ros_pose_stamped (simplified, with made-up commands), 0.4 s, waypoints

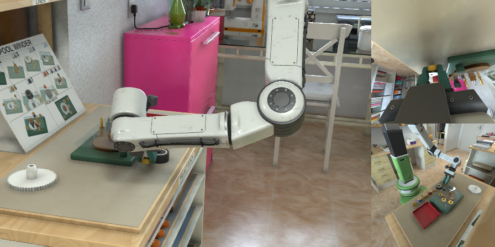R 625 94 47, 0 -64 -76, 100 0 0, 25. Base. Camera 281 1294 554, 19 -93 -32, -98 -21 3
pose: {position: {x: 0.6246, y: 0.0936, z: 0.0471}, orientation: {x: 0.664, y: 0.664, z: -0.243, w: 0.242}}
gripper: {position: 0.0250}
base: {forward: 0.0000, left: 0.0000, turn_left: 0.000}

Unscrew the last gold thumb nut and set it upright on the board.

pose: {position: {x: 0.6228, y: 0.1007, z: 0.0462}, orientation: {x: 0.693, y: 0.693, z: -0.143, w: 0.140}}
gripper: {position: 0.0000}
base: {forward: -0.0001, left: 0.0000, turn_left: 0.000}
